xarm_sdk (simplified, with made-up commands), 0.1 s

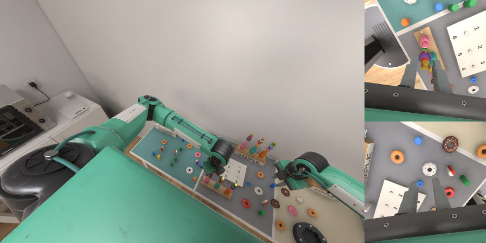R 506 -277 152, 0 0 -100, -82 -57 0, 25. L 384 19 173, 1 0 -100, 83 -55 1, 25. Base. Camera 124 37 791, 58 33 -75, 49 -87 0
right.set_servo_cartesian([506.5, -277.3, 151.7, -179.9, -0.2, -55.0])
right.set_gripper_position(195)
left.set_servo_cartesian([384.1, 18.8, 172.8, 179.6, -0.3, 56.4])
left.set_gripper_position(195)
base.move(0.0, 0.0, 0.0)

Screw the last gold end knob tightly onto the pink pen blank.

right.set_servo_cartesian([506.5, -277.7, 151.5, -179.9, -0.2, -55.1])
left.set_servo_cartesian([384.1, 18.4, 172.5, 179.7, -0.4, 67.3])
left.set_gripper_position(63)
